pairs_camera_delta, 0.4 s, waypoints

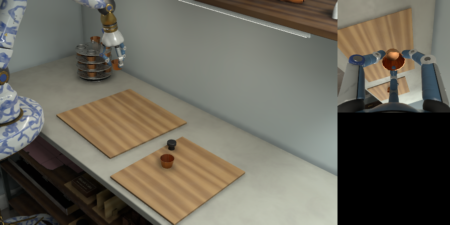R -221 -214 1742, 10 82 56, 99 -7 -8, 42, tips 0 -30 146, 26 14 146, -25 14 146. Base. Camera 917, 4 -86 -50

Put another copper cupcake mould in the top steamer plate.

position x=-84 y=-66 z=+105 rotation rx=+0.4 ry=-4.5 rz=-2.6 grip=-15 thumb thumb_x=+0 thumb_y=+9 thumb_z=-3 index index_x=-11 index_y=-8 index_z=-4 middle middle_x=+10 middle_y=-7 middle_z=-3 | base forward=+0 left=+0 turn_left=+0.0
